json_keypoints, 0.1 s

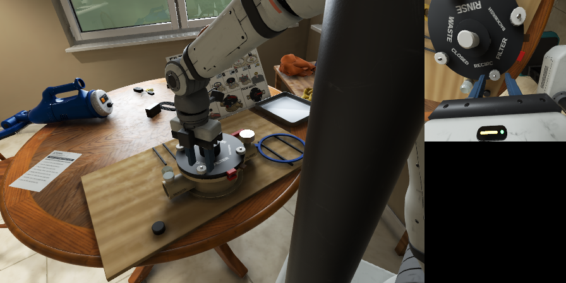R 133 462 142, -1 0 -100, 2 -100 0, 44. Base. Camera -214 145 529, 64 51 -57, 56 -82 -10
{"arm": {"points": [134.0, 461.7, 262.2, 132.0, 493.5, 142.2, 133.3, 429.8, 142.2]}, "base": [0.0, 0.0, 0.000]}

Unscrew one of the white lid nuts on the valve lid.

{"arm": {"points": [133.7, 461.4, 252.1, 132.0, 493.5, 132.2, 133.2, 429.8, 132.0]}}
